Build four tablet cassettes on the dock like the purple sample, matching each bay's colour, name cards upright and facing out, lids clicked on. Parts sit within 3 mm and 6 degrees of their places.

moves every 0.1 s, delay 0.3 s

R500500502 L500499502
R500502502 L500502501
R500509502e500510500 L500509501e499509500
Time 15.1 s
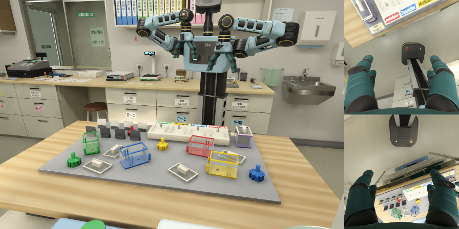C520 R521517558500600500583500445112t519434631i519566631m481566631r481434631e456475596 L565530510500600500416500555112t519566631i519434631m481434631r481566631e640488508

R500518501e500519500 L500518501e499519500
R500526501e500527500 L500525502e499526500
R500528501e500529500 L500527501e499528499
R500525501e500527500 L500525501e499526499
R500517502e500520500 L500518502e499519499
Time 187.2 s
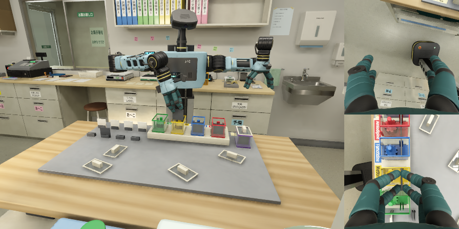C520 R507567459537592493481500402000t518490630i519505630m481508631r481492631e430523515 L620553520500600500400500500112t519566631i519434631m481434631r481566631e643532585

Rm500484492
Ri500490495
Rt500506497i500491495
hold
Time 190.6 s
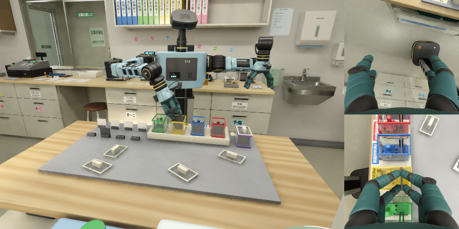C520 R506575460548587491481500402000t518490630i519505629m481508631r481492631e424531518 L620553520500600500400500500112t519566631i519434631m481434631r481566631e643532585

Rm500501500
hold
Rt500501500
Ri500499500
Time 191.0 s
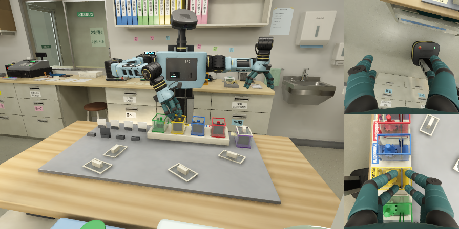C520 R506575460548587491481500402014t518484631i519515631m481515631r481486631e424531518 L620553520500600500400500500112t519566631i519434631m481434631r481566631e643532585

hold
Rt500499500i500501500m500502500r500498500
R497495501
R495491502
R485490502500500502500
R472493502501500505500
R452496502502500508500e482492511
R435498502502500511500e477490515
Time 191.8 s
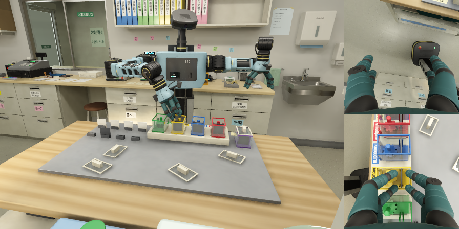C520 R506574459548587491481500402015t518484631i519516631m481516631r481484631e424530518 L620553520500600500400500500112t519566631i519434631m481434631r481566631e643532585

R422499503503500514500e473489520
R415500503503500516500
R412500503503500516500
R412502502503500516500
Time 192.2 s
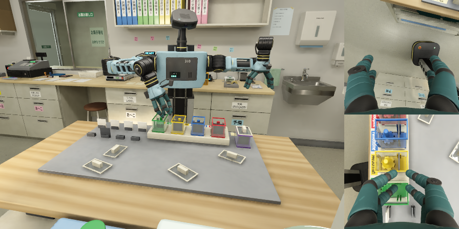C520 R492572460541591492481500402016t518484631i519516631m481516631r481484631e418528522 L620553520500600500400500500112t519566631i519434631m481434631r481566631e643532585

R412509503503500516500
R412517503504500517500e485499516
R417525503504500516500e488502513
R426530502503500514500e491504510
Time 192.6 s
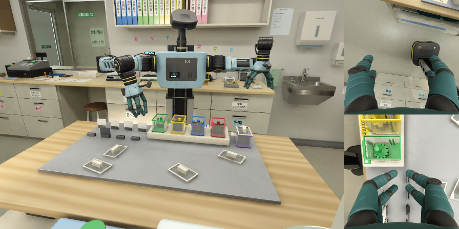C520 R462573461525597495481500402016t518484631i519516631m481516631r481484631e409526529 L620553520500600500400500500112t519566631i519434631m481434631r481566631e643532585

R444528502502500511500e494505507
R461521502501500508500
R478511502
R489505501500500503500
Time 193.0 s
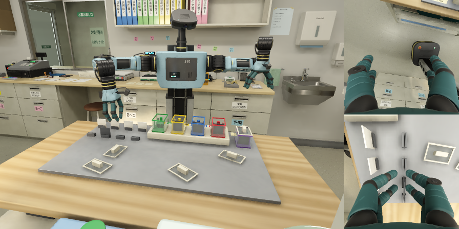C520 R433580461508600499482500402016t518484631i519516631m481516631r481484631e404526534 L620553520500600500400500500112t519566631i519434631m481434631r481566631e643532585

hold
hold
hold
hold
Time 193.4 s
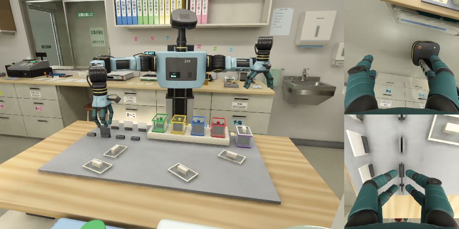C520 R423586462501600500482500402016t518484631i519516631m481516631r481484631e403528536 L620553520500600500400500500112t519566631i519434631m481434631r481566631e643532585

hold
R501499501
hold
R501499501
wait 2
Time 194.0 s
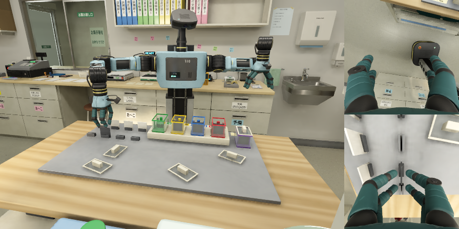C520 R423586461500600500482500402016t518484631i519516631m481516631r481484631e403528536 L620553520500600500400500500112t519566631i519434631m481434631r481566631e643532585

R500503502
R500506502
R500510501
R500512501t500505500i500495500m500495500r500505500
R500512501
R500509501t500505500i500495500
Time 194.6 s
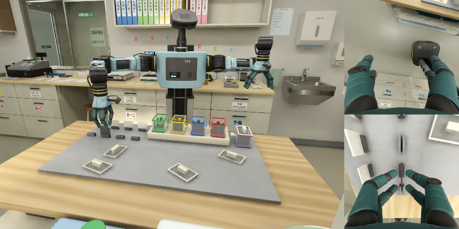C520 R423587462500600500482500402016t518484631i519516631m481516631r481484631e403528536 L620553520500600500400500500112t519566631i519434631m481434631r481566631e643532585

R500505501t500505500i500494500m500495500r500505500
Rt500505500i500495500m500495500r500505500
Rt500505500i500495500m500495500r500505500
Rt500501500i500499500m500495500r500505500
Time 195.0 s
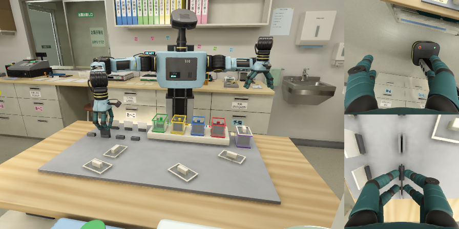C520 R423591462500600500482500402007t518489631i519512631m481512631r481488631e403529535 L620553520500600500400500500112t519566631i519434631m481434631r481566631e643532585

Rt500503498i500495497m500496498r500504498
Rt500507496i500488494m500490495r500509495
Rt500511495i500483491m500485492r500515492
R499499501t500511495i500483492m500484492r500515492
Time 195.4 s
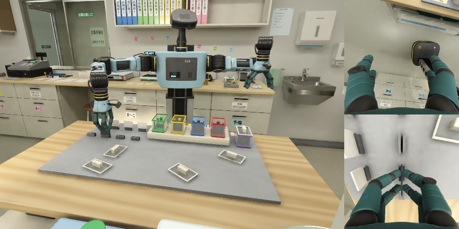C520 R423591462500600500482500402001t518492632i519509632m481509632r481491632e403529535 L620553520500600500400500500112t519566631i519434631m481434631r481566631e643532585

R499492501m500485492
R501483501
R508468501
R518455502
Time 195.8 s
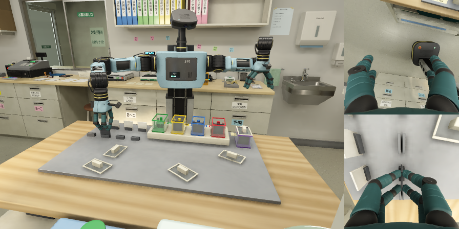C520 R423591462500600500482500402000t518493631i519508631m481507631r481492631e403529535 L620553520500600500400500500112t519566631i519434631m481434631r481566631e643532585

R536447503
R554446503e516480484
R571457503e524480477
R582471503e531485472
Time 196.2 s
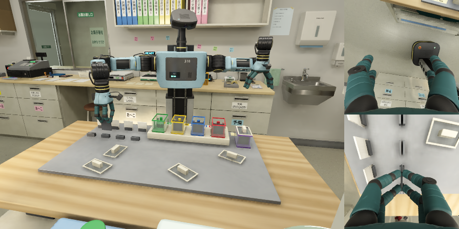C520 R427580462500600500482500402000t518493631i519508631m481507631r481492630e403527535 L620553520500600500400500500112t519566631i519434631m481434631r481566631e643532585

R589485504e538488469
R590494504
R583498504
R573500504
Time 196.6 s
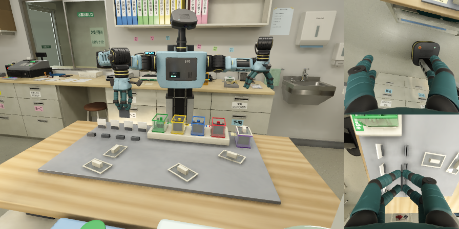C520 R451566462499600500482500402000t518493631i519508631m481507631r481492630e410520529 L620553520500600500400500500112t519566631i519434631m481434631r481566631e643532585

R555502503
R537504502
R519503502
hold
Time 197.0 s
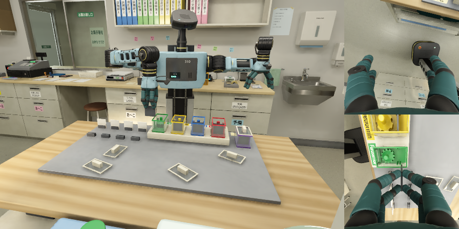C520 R479565463499600500482500402000t518493631i519508631m481507631r481492630e425518519 L620553520500600500400500500112t519566631i519434631m481434631r481566631e643532584

hold
R499500501
hold
hold
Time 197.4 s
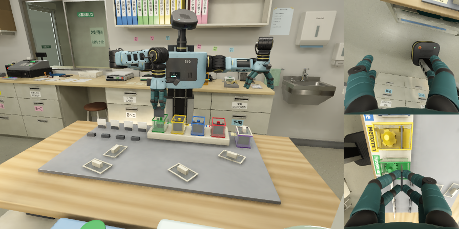C520 R487566463500600500482500402000t518493631i519508631m481507631r481492630e431519516 L620553520500600500400500500112t519566631i519434631m481434631r481566631e643532584

hold
R498500501
hold
hold
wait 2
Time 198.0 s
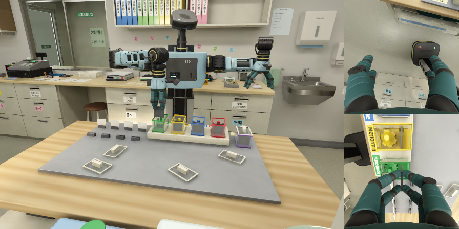C520 R487566463500600500482500402000t518493631i519508631m481507631r481492630e431519516 L620553520500600500400500500112t519566631i519434631m481434631r481566631e643532585

R499501502500499500500
R500503502499498500500
R500505502
R499506501
R499507501
R499507501
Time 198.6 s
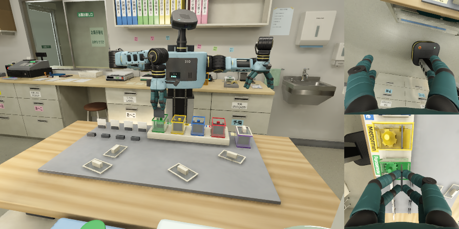C520 R487567463500600499483499401000t518493631i519508631m481507631r481492630e430519516 L620553520500600500400500500112t519566631i519434631m481434631r481566631e643532584

R499507501
R499506501
R499506501
R499507501
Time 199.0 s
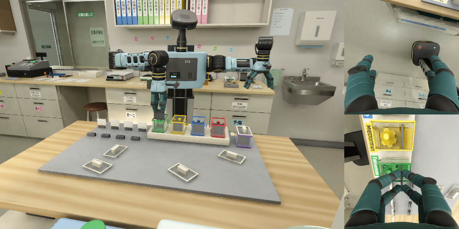C520 R487570463500600499483499401000t518493631i519508631m481507631r481492630e430520516 L620553520500600500400500500112t519566631i519434631m481434631r481566631e643532584

R499507502
R499507502
R499506501e500500500
R499506501e500500500
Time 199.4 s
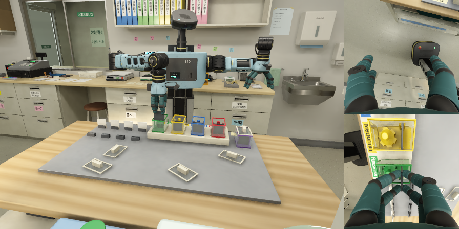C520 R487572463500600499483499401000t518493631i519508631m481507631r481492630e430522515 L620553520500600500400500500112t519566631i519434631m481434631r481566631e643532584

R499506501e500500500
R499507501
R499507501
R499507501
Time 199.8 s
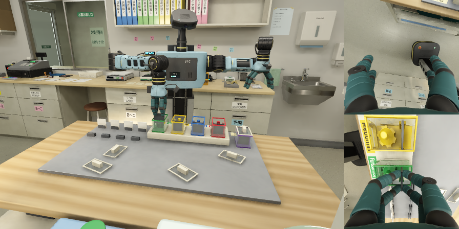C520 R487574463500600499483499401000t518493631i519508631m481507631r481492630e430522515 L620553520500600500400500500112t519566631i519434631m481434631r481566631e643532585

R499506501t500505498i500491496m500492496r500508496
Rt500501500i500499500m500499500r500501500
Rt500498500i500502500m500502500r500498500
Rt500496500i500504500m500504500r500496500
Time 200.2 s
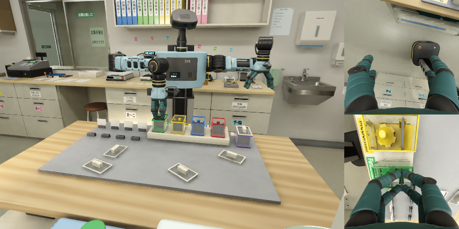C520 R487577463500600499483499401000t518493631i519508631m481507631r481492630e430523515 L620553520500600500400500500112t519566631i519434631m481434631r481566631e643532585

Rt500494500i500505500m500505500r500495500
Ri500505500m500505500r500495500
Ri500503500m500503500r500497500
hold
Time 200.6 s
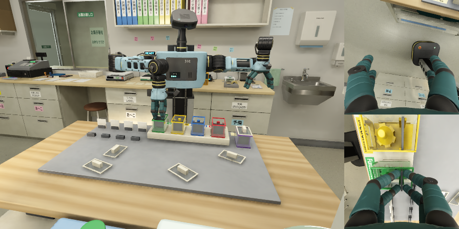C520 R487578463500600499483499401004t518490631i519511631m481510631r481490631e430523515 L620553520500600500400500500112t519566631i519434631m481434631r481566631e643532585

hold
hold
hold
hold
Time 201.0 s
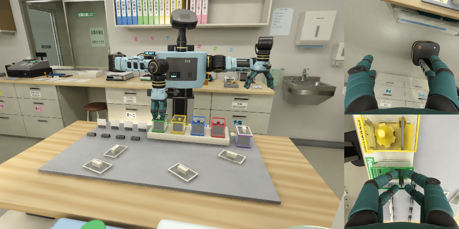C520 R487578463500600499483499401012t518486631i519514631m481514631r481486631e430523515 L620553520500600500400500500112t519566631i519434631m481434631r481566631e643532585

R499494501t500498500i500502500m500502500r500498500
R497490502
R489489505
R477493510
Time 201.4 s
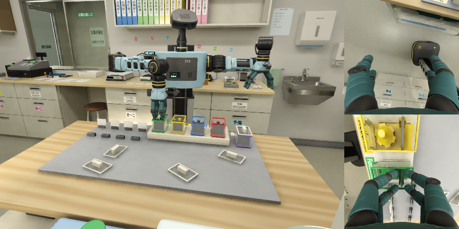C520 R487578463500600499483499401012t518486631i519514631m481514631r481486631e430523515 L620553520500600500400500500112t519566631i519434631m481434631r481566631e643532585

R459496516
R444499522
R430501527501501500500e447502538
R422503530e446504546
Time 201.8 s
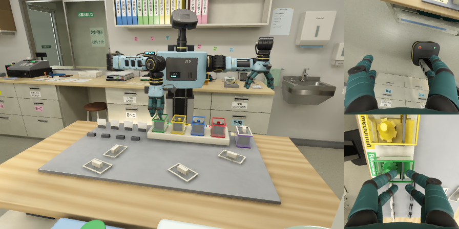C520 R480575466500600499484499401016t518484631i519516631m481516631r481484631e423522519 L620553520500600500400500500112t519566631i519434631m481434631r481566631e643532585

R418508532e449506552
R418515533501501500500e453509558
R425523531
R434526527
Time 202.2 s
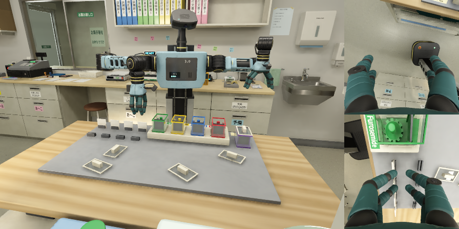C520 R459575474500600499483499402016t518484631i519516631m481516631r481484631e409523529 L620553520500600500400500500112t519566631i519434631m481434631r481566631e643532585

R451523520501501501500
R467516514
R483509507
hold
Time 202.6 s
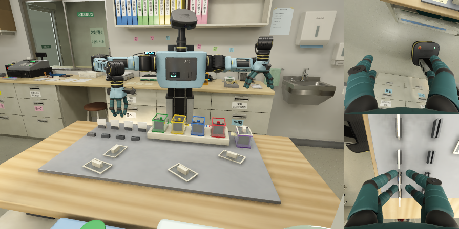C520 R434583484501600499482499402016t518484631i519516631m481516631r481484631e395527548 L620553520500600500400500500112t519566631i519434631m481434631r481566631e643532585

hold
hold
hold
hold
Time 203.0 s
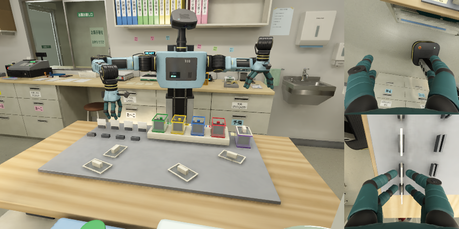C520 R427586486500600500481500402016t518484631i519516631m481516631r481484631e392528554 L620553520500600500400500500112t519566631i519434631m481434631r481566631e643532585

R500499501
R501499501
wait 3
R500502501
R500506501
R500510501
R499512501t500505500i500494500m500495500r500504500
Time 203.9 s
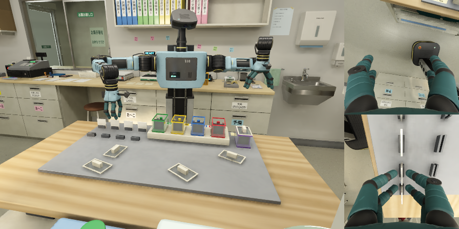C520 R428586486500600500481500402016t518484631i519516631m481516631r481484631e392528554 L620553520500600500400500500112t519566631i519434631m481434631r481566631e643532585

R499512501
R499509501t500505500r500504500
R500505501t500505500i500494500m500495500r500504500
Rt500505500i500494500m500495500r500504500
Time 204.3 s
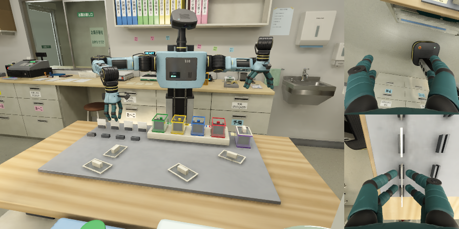C520 R428589486500600500481500402015t518485631i519516631m481515631r481485631e392529554 L620553520500600500400500500112t519566631i519434631m481434631r481566631e643532585

Rt500505500i500494500m500495500r500504500
Rt500500499i500499499m500495500r500504500
Rt500502499i500497499m500499500r500501500
Rt500506497i500491495m500493496r500506497
